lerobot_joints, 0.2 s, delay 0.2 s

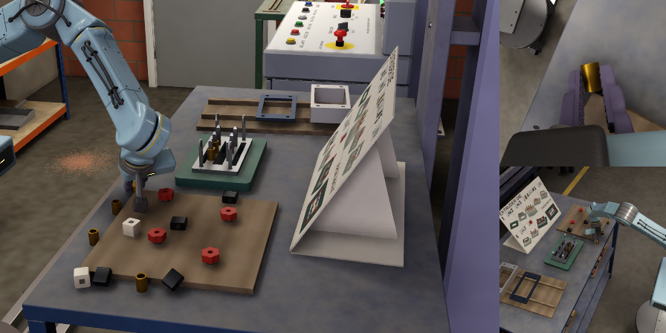R joints -8 59 -38 81 14 107 155, 583 -48 19, -35 46 -82, 80 61 0, 16. Torso joints 502. Base. Camera 1021 -1163 615, -16 89 -43, 98 17 0
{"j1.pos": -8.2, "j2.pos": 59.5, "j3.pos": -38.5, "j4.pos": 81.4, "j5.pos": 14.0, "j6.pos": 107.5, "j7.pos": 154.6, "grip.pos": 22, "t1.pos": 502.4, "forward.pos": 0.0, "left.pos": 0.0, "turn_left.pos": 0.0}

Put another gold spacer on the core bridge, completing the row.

{"j1.pos": -8.4, "j2.pos": 58.8, "j3.pos": -38.6, "j4.pos": 81.5, "j5.pos": 13.6, "j6.pos": 107.7, "j7.pos": 154.6, "grip.pos": 0, "t1.pos": 502.5, "forward.pos": 0.0, "left.pos": 0.1, "turn_left.pos": 0.0}
